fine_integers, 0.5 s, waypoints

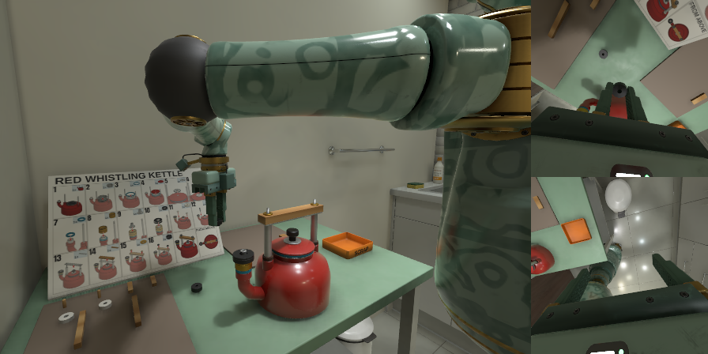R 381 -297 410, 3 1 -100, -1 -100 -1, 110. L 499 362 165, -2 -1 -100, 51 -86 0, 23. Base. Camera -42 570 345, 83 -54 -13, -54 -84 0
38088,-29678,41047,-31359,113,-431,11000,49900,36234,16548,30223,8279,-281,2346,0,0,0

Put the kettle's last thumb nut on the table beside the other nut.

38100,-29684,41037,-31360,113,-420,11000,53937,41809,5888,31286,-1629,-8,1949,1,-1,0
